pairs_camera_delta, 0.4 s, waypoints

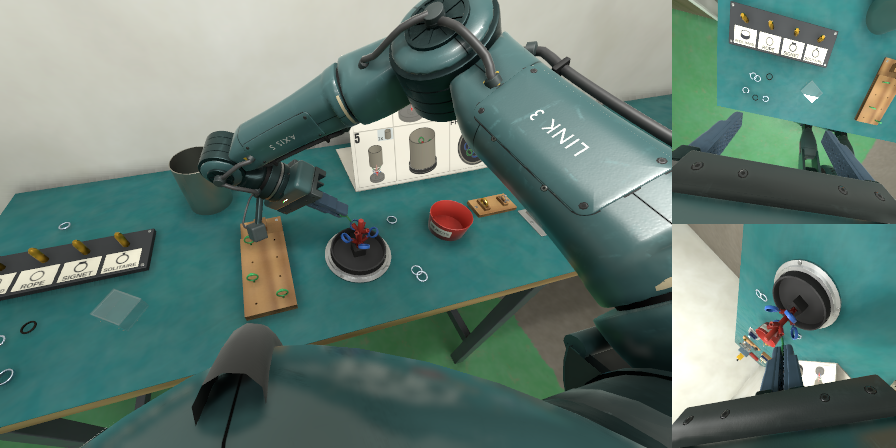R 6 -26 517, 78 31 54, -61 20 76, 3. L -457 0 260, 0 66 75, 97 -19 17, 110. Base. Head -15 48. Camera 483, 0 -66 -75

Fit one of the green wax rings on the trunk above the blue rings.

R: position x=+1 y=+2 z=+1 rotation rx=-0.5 ry=+0.7 rz=+0.1 grip=-3 | L: position x=+0 y=+0 z=+0 | base forward=+0 left=+0 turn_left=+0.0
